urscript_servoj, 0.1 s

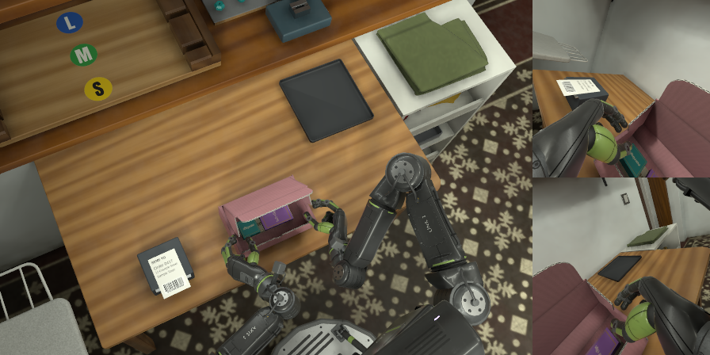R joints 99 25 -133 135 -151 115 39, 450 -184 115, 87 15 -46, 17 -99 0, 22, tips 15 29 124, 24 65 126, 7 65 126, -10 40 65, -21 38 59. L joints 53 27 -79 120 -9 -91 152, 512 20 110, 67 -57 -48, -65 -76 0, 22, tips 15 -28 124, 24 -66 125, 7 -65 125, -10 -41 64, -22 -39 59. Torso joints 386. Base. Camera 241 292 1526, 24 -29 -93, -66 -75 6
servoj([1.7333, 0.4431, -2.3153, 2.3509, -2.6343, 2.0110, 0.6818]) # right
rq_move(197) # right
set_thumb([0.015, 0.029, 0.124]) # right
set_index([0.024, 0.065, 0.126]) # right
set_middle([0.007, 0.065, 0.126]) # right
set_ring([-0.010, 0.040, 0.065]) # right
set_little([-0.021, 0.038, 0.059]) # right
servoj([0.9331, 0.4712, -1.3850, 2.0962, -0.1594, -1.5934, 2.6535]) # left
rq_move(196) # left
set_thumb([0.015, -0.028, 0.124]) # left
set_index([0.024, -0.066, 0.125]) # left
set_middle([0.007, -0.065, 0.125]) # left
set_ring([-0.010, -0.041, 0.064]) # left
set_little([-0.022, -0.039, 0.059]) # left
set_torso([0.386])
set_base([0.000, 0.000, 0.0000])

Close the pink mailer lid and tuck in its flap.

servoj([1.7690, 0.4191, -2.3442, 2.3827, -2.5910, 2.0154, 0.7346]) # right
rq_move(224) # right
set_thumb([0.015, 0.035, 0.123]) # right
set_index([0.023, 0.062, 0.125]) # right
set_middle([0.007, 0.062, 0.125]) # right
set_ring([-0.010, 0.041, 0.065]) # right
set_little([-0.021, 0.039, 0.058]) # right
servoj([0.9333, 0.4853, -1.3821, 2.1257, -0.1555, -1.6093, 2.6495]) # left
rq_move(210) # left
set_thumb([0.015, -0.031, 0.124]) # left
set_index([0.024, -0.064, 0.125]) # left
set_middle([0.007, -0.062, 0.125]) # left
set_ring([-0.010, -0.040, 0.065]) # left
set_little([-0.021, -0.039, 0.059]) # left
set_base([0.000, 0.000, -0.0003])
